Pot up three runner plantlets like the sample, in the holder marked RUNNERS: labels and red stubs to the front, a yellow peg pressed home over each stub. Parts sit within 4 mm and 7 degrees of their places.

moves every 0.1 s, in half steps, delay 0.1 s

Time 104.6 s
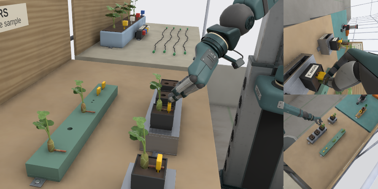C524 R520562383438576518477503403000t515539624i517550625m506544568e620475446

R504494501t500498500i499505501m500500502
R514484498500498500500t500489500i499515501m500500505
R531474495500496500500t500486500i498519501m500500505
R532454501i499513500
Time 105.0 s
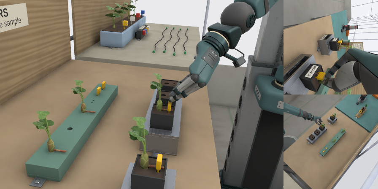C524 R521561383438576518477504403000t515538624i517553626m506544570e621474447

R517430519500502500500
R488418537498508500500t500499500
R458422548498514500500
R427440549498518500500
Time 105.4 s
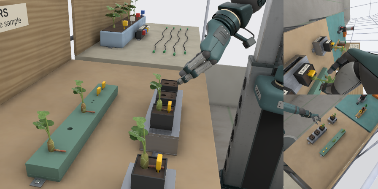C524 R525547386438576518476503403016t515525624i515569626m507544574e629472453

R405466547498520500500
R392490543498520500500
R388512539498518500500
R391534533500514502500
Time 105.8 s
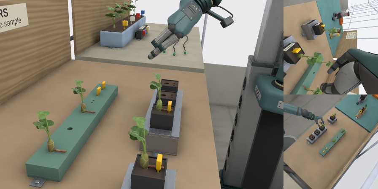C524 R506539396442577525462502407016t515526624i515569626m507544574e621474450

R399556526500512502500
R410574518498510502500
R423590512500508502500
R434596506500504502500
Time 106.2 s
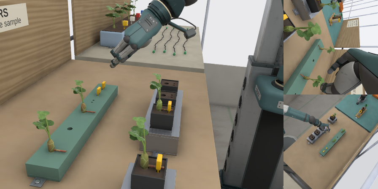C524 R485549402445578530454501411016t515526624i515569626m507544574e603481445

R443594503500504502500
R453582501
R465564500500502502500
R480542501
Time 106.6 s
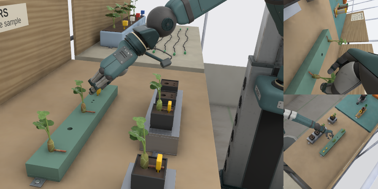C524 R472569403446578531451501413016t515526624i515569626m507544574e589491441

R490518500
hold
hold
R502500498
R494508497
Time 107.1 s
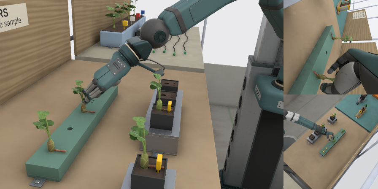C524 R469574403445577532450500413016t515526624i515569626m507544574e585494440

R481520493
R475530494
R476530500500502500500
R485520506
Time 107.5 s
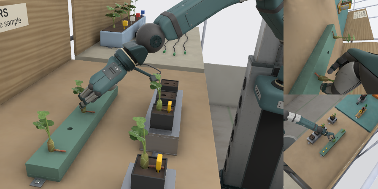C524 R466578402445578532450501413016t515526624i515569626m507544574e582498439

R493510503
hold
hold
hold
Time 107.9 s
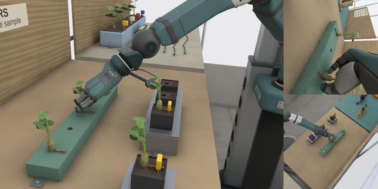C524 R464581403446577532450500414016t515526624i515569626m507544574e580500439

Rt501504501i500495500
hold
Rt500504500i500495500
Rt500505500i500495500
Rt500505500i500495500
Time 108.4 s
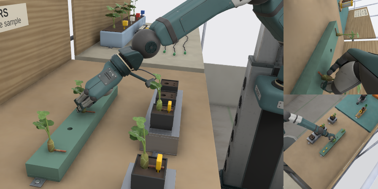C524 R464581402445577532450500414009t515530625i515564626m507544574e580500439

Rt500505500i500494500
Rt500505500i501494500
Rt500502499i501498499
Rt500504498i501495498m500500499
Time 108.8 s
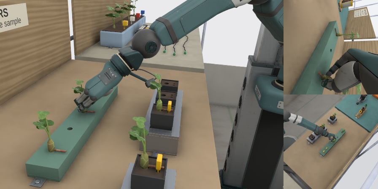C524 R464581402445577532450500414003t515534625i516559627m507544574e580500439

Rm500500497
R500488500t500506499i500494499
R500468500i501493498m500500497
R504454503
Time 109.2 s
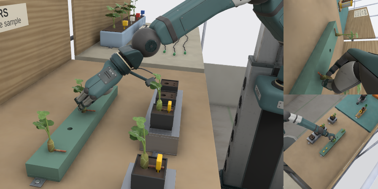C524 R464579402445577532450500414002t515534624i516558626m507544571e580500439

R510454504
R528460513i501495499m500500498
R559470524
R583472536
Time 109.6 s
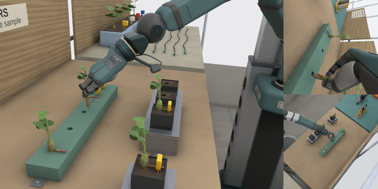C524 R468570404445577532450500414002t515534625i516558626m507544569e585495441

R597470542500502502500
R602470545
R602470545t502505498
R602472545
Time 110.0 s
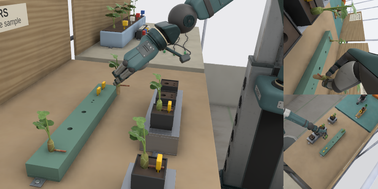C524 R487564412444577532449499414002t515534625i516558626m507544568e602481447

R604472545500502500500
R602470545
R598472544
R581484537
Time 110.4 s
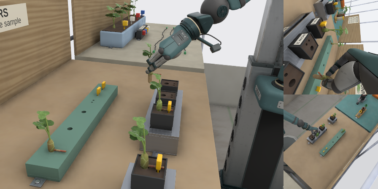C524 R512557422444576533448498414002t516535624i516558626m507544568e624473455

R556502527500502500500
R532510515
hold
R502502502
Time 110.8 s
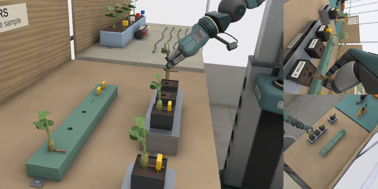C524 R523557427444576533448498415001t516535624i516558626m507544568e637471459

hold
hold
R500510500499500504500
R500522498499500508500
R500530498499500506500
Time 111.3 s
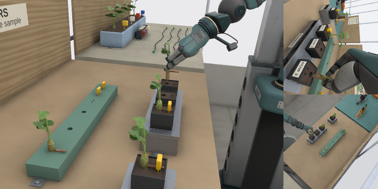C524 R523558427443575533448498415001t516535624i516558626m507544568e637471459

R500532500
R500530500500500502500
R500528500
R500518498
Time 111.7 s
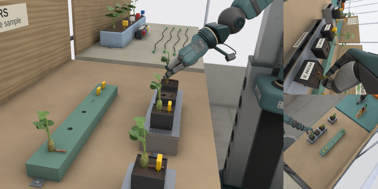C524 R523564427441574532448495415001t516535624i516558626m507544568e633471458

hold
hold
hold
R500500500t501503500i500496499
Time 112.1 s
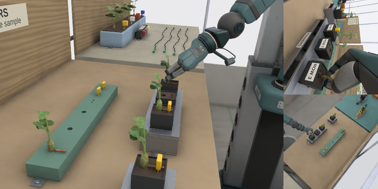C524 R523567427440574532448495415001t516535624i516558626m507544568e632471458

Rt500501500i500499500
Rt500499500i500501500
Rt500497500i500503500
Rt500495500i500505500
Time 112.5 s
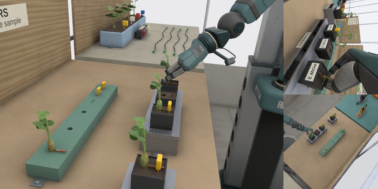C524 R523567427441574532448495415003t515534625i516558626m507544568e632471458

Rt500491500i499510499m500500502
Rt500495500i499508499
Ri499504500m500500502
Ri500501500m500500502
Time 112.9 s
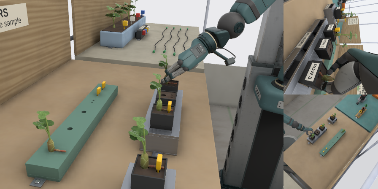C524 R523567427441574532448495415014t515526625i515567625m507544570e632471458

Rm500500502
Rm500500502
Rm499500502
hold
Rm500500502
hold
R502496498
R515480492500498500500
